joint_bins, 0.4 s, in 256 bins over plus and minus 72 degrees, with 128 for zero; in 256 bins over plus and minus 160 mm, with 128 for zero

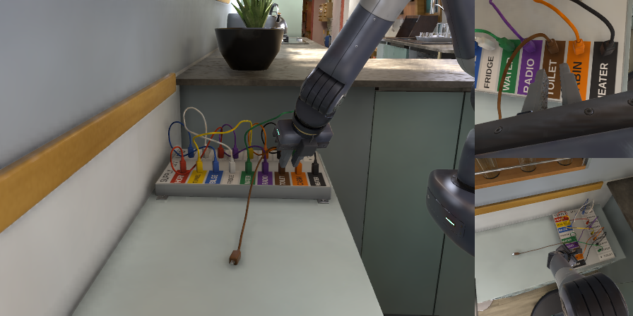R joints 0 37 112 -69 38 131, 453 -127 78, 23 -58 -79, -94 -33 -3, 18. Torso joints 382. Base. Camera 514 871 383, 5 -96 -29, -100 -6 0

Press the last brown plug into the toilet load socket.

127 119 125 181 113 94 53 128 128 128 128
